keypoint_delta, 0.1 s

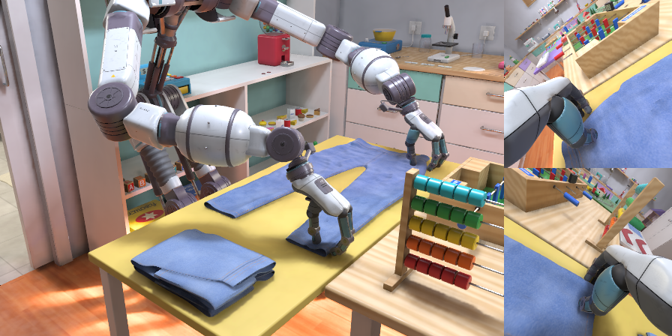R 168 614 1007, -2 100 0, 75 1 -66, 37, tips 21 28 153, 30 85 154, 6 85 154. L 540 614 1479, 0 100 0, -76 0 66, 38, tips 22 -28 153, 30 -86 154, 6 -87 154. Base. Camera 635, -1 39 92, 100 2 0

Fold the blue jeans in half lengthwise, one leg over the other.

R498503501506500495495500505t500505500i500496500m500496500 L498502501505500496496500504t500497500i500504500m500504500 B500500500
